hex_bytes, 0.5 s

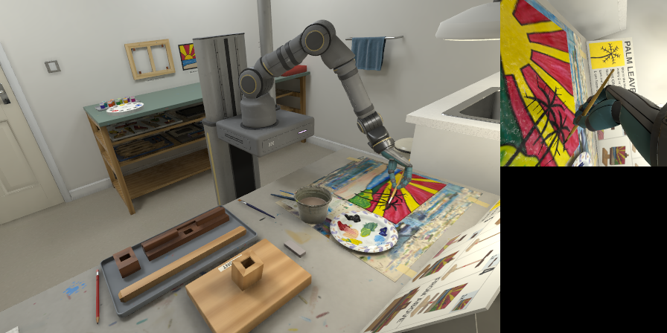R 414 493 760, -23 89 -40, 87 0 -49, 0, tips 13 35 105, 17 44 105, 3 46 106. Base. Camera 551, -4 45 89, 100 10 0

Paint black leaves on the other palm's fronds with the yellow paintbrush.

71989C8038147FB822FFF800800800800800800800800800800800800
